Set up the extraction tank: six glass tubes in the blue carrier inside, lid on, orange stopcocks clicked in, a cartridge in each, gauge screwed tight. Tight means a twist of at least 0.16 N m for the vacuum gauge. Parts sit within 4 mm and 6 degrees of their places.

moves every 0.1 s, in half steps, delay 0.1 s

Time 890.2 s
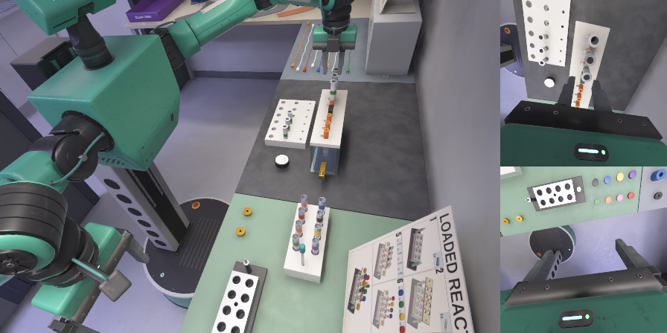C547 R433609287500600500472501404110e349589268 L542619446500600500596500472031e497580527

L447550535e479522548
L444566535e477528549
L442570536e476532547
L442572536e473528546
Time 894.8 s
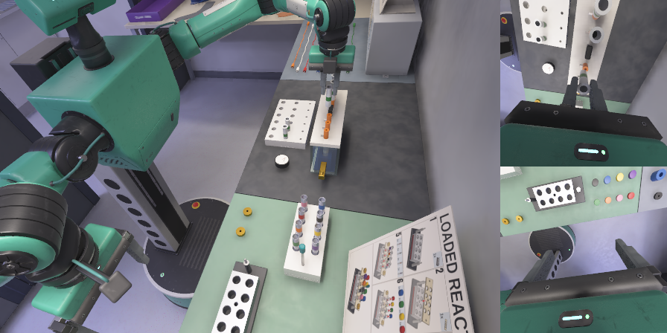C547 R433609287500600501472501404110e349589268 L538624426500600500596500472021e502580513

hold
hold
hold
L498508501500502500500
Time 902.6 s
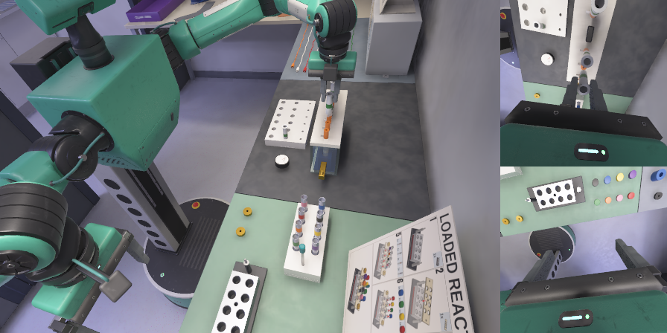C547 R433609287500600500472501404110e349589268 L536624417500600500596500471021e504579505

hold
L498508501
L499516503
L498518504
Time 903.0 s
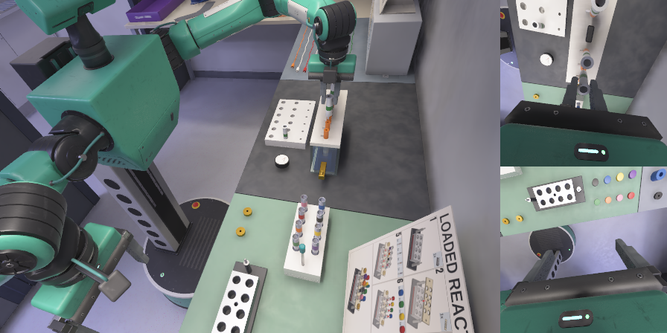C547 R433609287500600500472501404110e349589268 L536625417500600500596500471021e505580505

L498516504
L498516504
L498516504
L498514501
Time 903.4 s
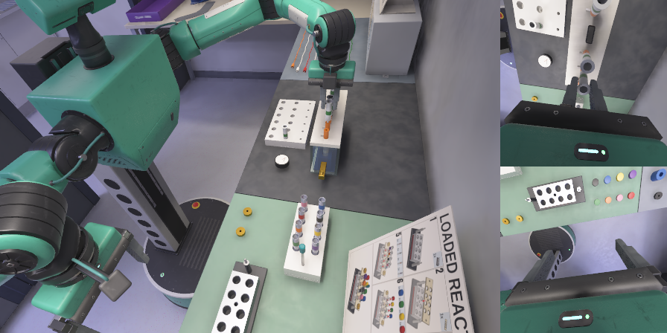C547 R433609287500600500472501404110e349589268 L536629417500600500596500471021e505582505

L498512501
hold
hold
hold
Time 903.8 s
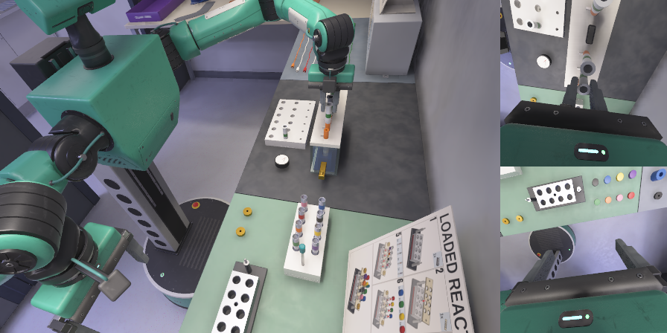C547 R433609287500600500472501404110e349589268 L536631417501600500596499471021e505583505

hold
L498502504500500500514
L498500504500500500510
L499500503
hold
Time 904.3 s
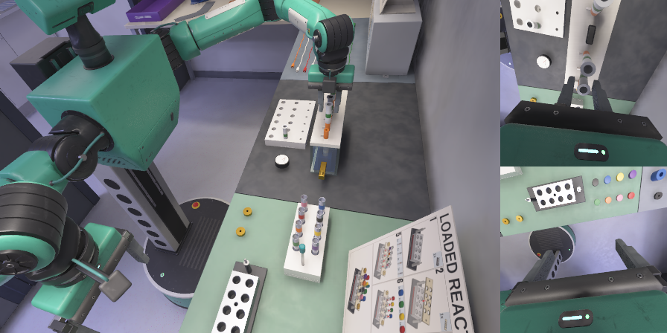C547 R433609287500600500472501404110e349589268 L536632417500600500596500471031e505583506

L497496502
L497484502
L498466504
L496442505
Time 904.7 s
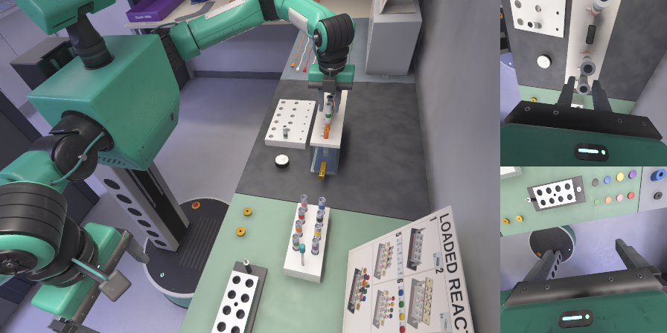C547 R433609287500600500472501404110e349589268 L536630417500600500596500471031e505582505

L491430508
L481448518
L471480529
L460520538
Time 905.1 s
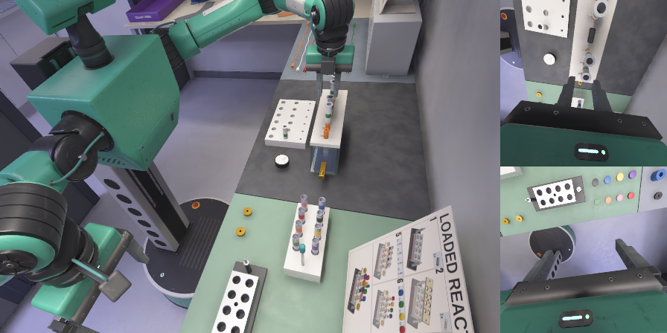C547 R433609287500600501472501404110e349589268 L534618419501600500596499471031e504577507

L452552544
L449568546e488526554
L449572546
L448572544
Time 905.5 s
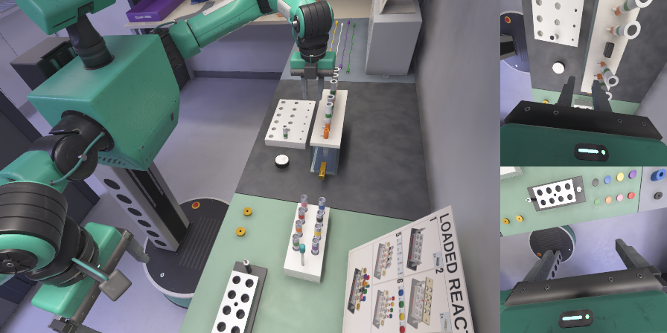C547 R433609287500600500472501404110e349589268 L525628427501600500596499471031e501581518

L448574544
L450572545
L450572545
L454574543
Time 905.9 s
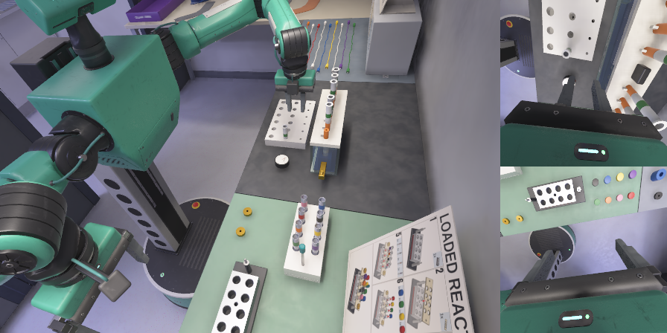C547 R433609287500600501472501404110e349589268 L513644437501600500596499471031e498589529

L461572535
L474556522e490518518
L486536512e497510507
L495516503
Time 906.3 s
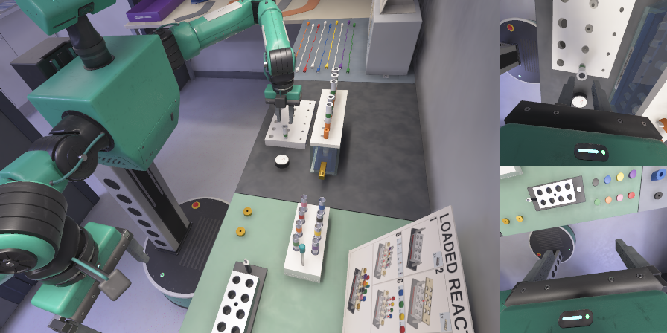C547 R433609287500600500472501404110e349589268 L505660444500600500596500471031e494596537

hold
hold
hold
L498508504
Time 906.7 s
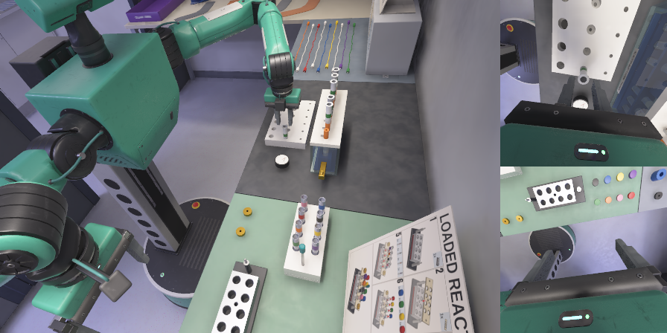C547 R433609287500600501472501404110e349590268 L505662444500600500596500471031e494597537

L498520504
L498528501
L498530501
L499526503
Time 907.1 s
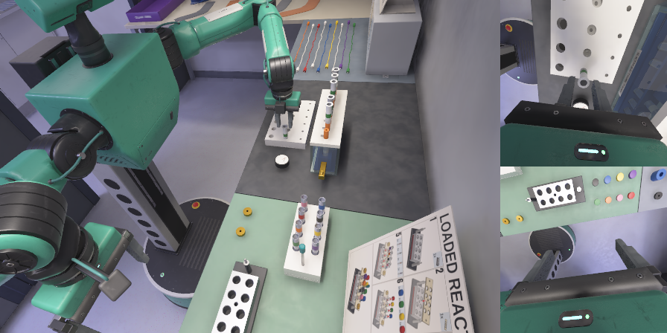C547 R433609287500600500472501404110e349589268 L505666444500600500596500471031e494599537

L499518503
L497508502
hold
hold
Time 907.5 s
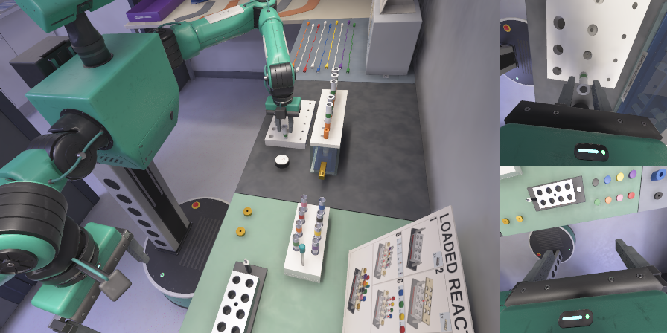C547 R433609287500600500472501404110e349589268 L505670444500600500596500471031e494601536

L498498501500500500469
hold
hold
hold
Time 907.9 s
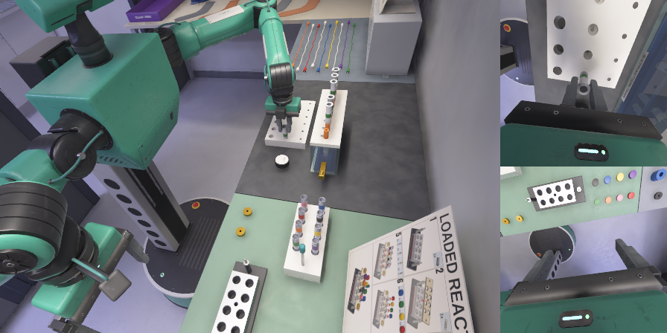C547 R433609287500600500472501404110e349589268 L505670444500600500596500471021e494601536

L499496503
L499482503
L498464501
L500438500
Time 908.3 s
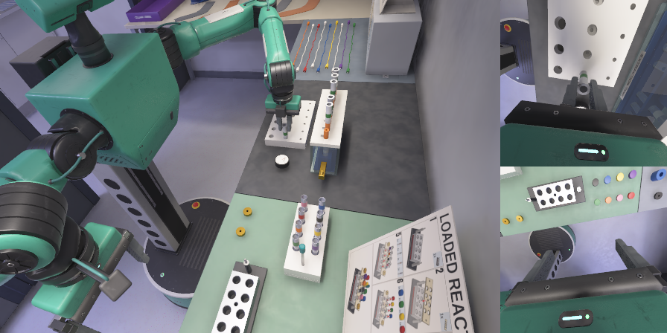C547 R433609287500600500472501404110e349589268 L505668444500600500596500471021e494600537

L504414495
L513404484e507452486
L523406473
L535414458
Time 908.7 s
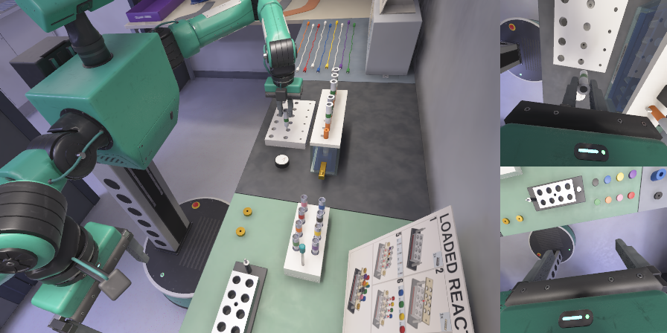C547 R433609287500600500472500404110e349589268 L507649442500600500596500471021e495592535

L542424448
L548432442
L550434438
L550436438
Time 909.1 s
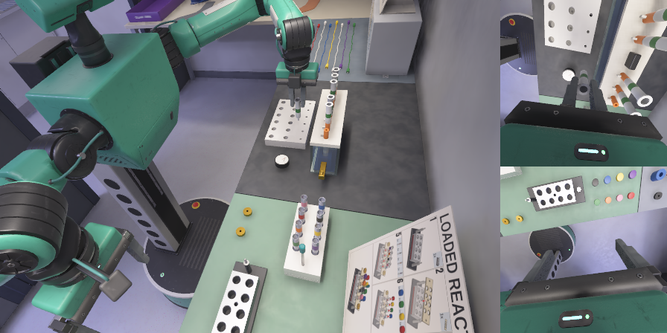C547 R433609287500600500472500404110e349589268 L517633429500600500596500471021e500585523

L549436439
L550440441e514466426
L546450443
L537482454
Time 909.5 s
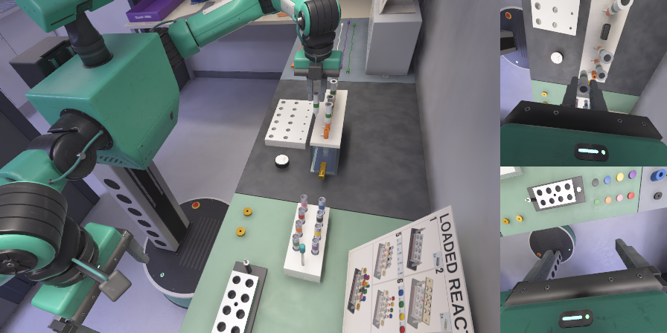C547 R433609287500600500472500404110e349590268 L530618413500600500596501471021e504576503

L527518468
L514534486
L506532498
L499518503
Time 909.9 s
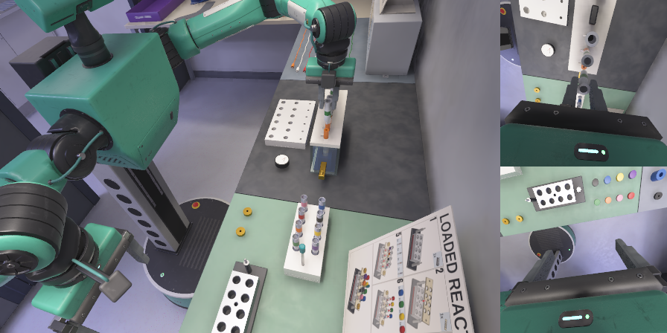C547 R433609287500600500472501404110e349589268 L534623408500600500596500471021e506578498

L497506502
hold
hold
L498506504
